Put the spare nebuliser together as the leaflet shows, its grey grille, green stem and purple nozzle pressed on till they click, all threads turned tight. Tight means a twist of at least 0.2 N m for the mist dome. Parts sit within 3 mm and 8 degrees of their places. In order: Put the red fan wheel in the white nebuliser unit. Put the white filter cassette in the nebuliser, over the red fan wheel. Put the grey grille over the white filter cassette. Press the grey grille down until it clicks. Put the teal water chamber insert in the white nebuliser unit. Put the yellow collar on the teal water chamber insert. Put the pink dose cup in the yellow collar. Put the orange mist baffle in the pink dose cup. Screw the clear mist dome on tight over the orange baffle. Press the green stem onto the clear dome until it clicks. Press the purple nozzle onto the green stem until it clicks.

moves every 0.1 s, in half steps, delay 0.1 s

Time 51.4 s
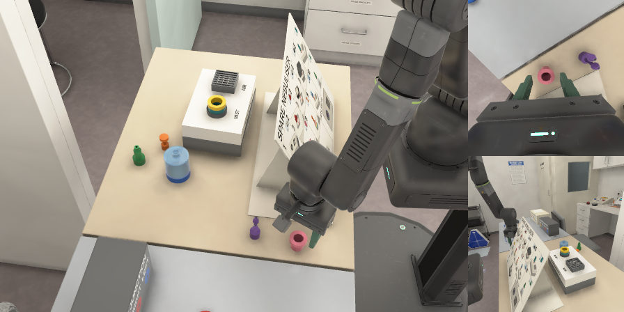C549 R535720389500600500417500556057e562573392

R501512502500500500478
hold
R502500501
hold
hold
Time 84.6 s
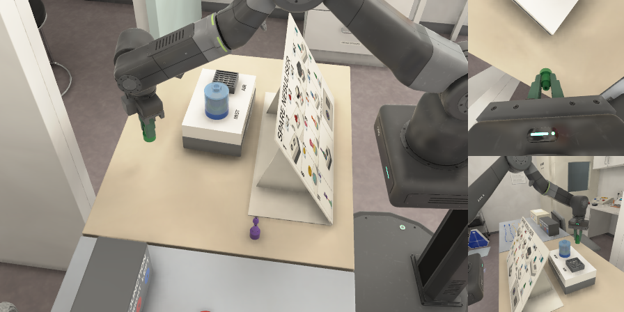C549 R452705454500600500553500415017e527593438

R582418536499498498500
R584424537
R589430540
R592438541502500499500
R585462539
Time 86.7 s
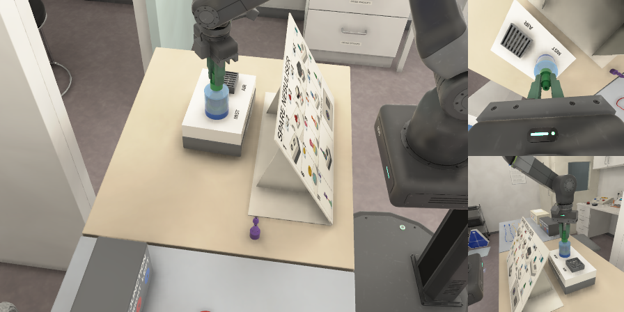C549 R490683471500600500555500416017e556564447

hold
R502504499
R502512499
R502520499
R502524499
R502526499
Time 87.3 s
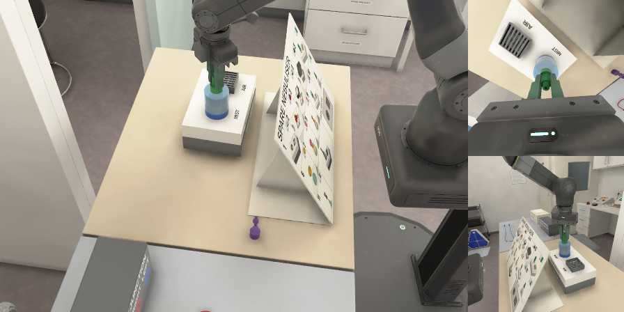C549 R490685471500600500555500416017e555565447

R502532499
hold
hold
R502518499
R502506499
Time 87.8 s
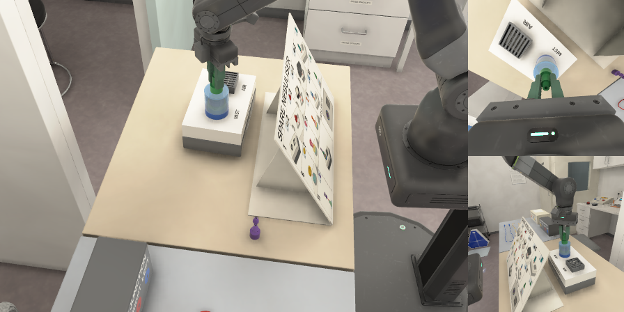C549 R490685471500600500555500416017e554565447

R502500499
R502496499
R502494499
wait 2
R502494499501500502514
hold
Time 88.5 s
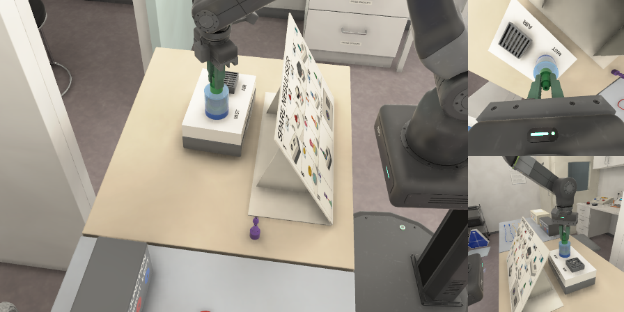C549 R490685471500600500554499416017e555565447

hold
R502494499502500499500
hold
hold
R502494499
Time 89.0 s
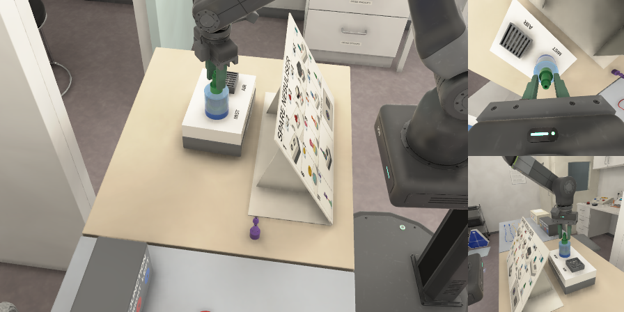C549 R490685471500600500554500416031e555565446

R504482499
R501460498
R501434496500500500503
R489440472500492500500
R469476432500480500500
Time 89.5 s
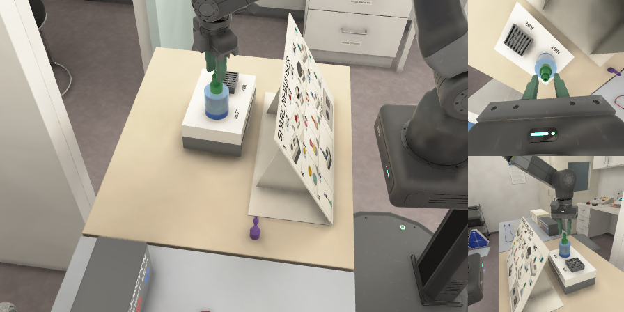C549 R490676471500600500554500416031e560562446

R454512403500474500500
R454532395500472500500
R459542398498472501500
R465546398498470501500
R477548396500468500500
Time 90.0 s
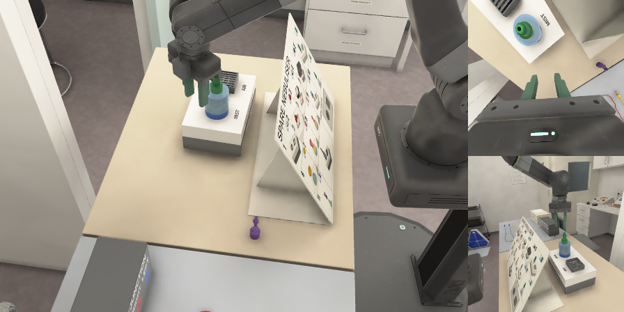C549 R479679447500600500572500431034e553566435

R497550394500466500500
R522552399499466502500
R546552409498466501500
R567550419498468501500
R581548430498470501500
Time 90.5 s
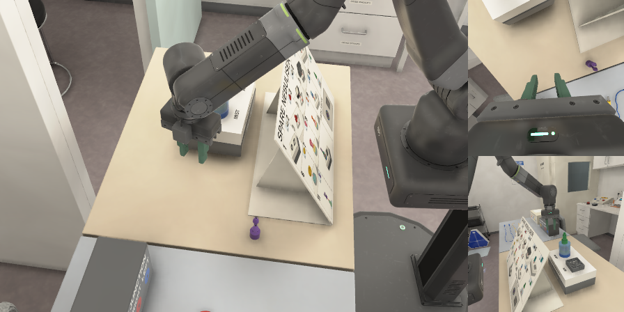C549 R480693419500600501591500458034e548572420

R592544437500470500500
R595542440500470500500
R589540448498474501500
R578536455498478501500
R557532468499484498500
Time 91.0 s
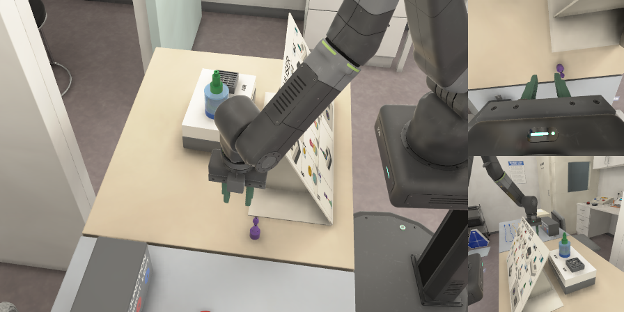C549 R504706401500600500599500485034e555570408

R531528484499492498500
R511518497
R502506501
hold
hold
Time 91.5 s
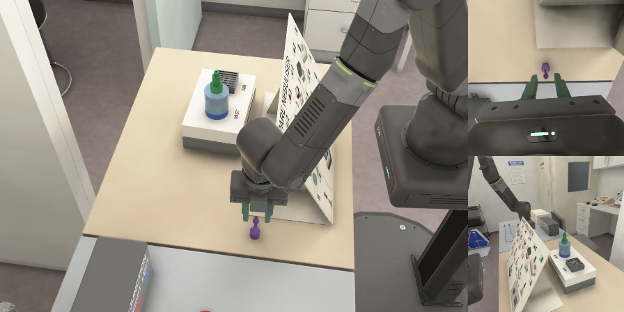C549 R512713396500600500600500492034e555572403

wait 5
R501508504
R501522504
R502538501
R502546499
R502540501
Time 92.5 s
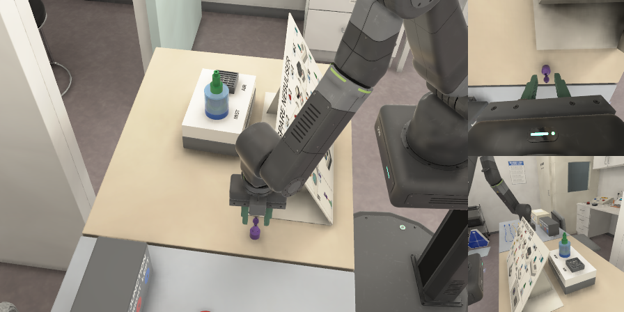C549 R512717396500600500600500492034e552575401

R501526502500500500475
R501510502
R502502501
hold
hold
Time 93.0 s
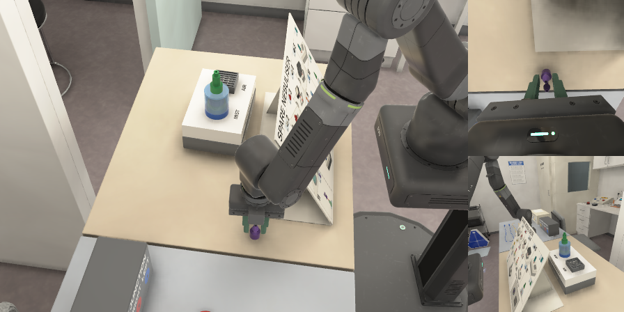C549 R512724396500600500600500492015e548580399

hold
hold
R502498501501500502496
hold
hold
hold
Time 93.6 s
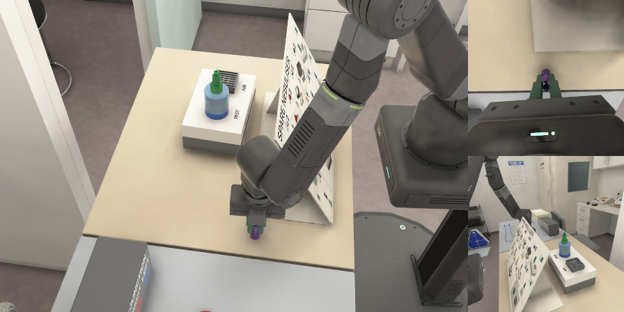C549 R512724396500600501600500492012e548580399

R499486502
R496472507
R483456520
R467440535500502500500
R454428554
R449422568500504500500
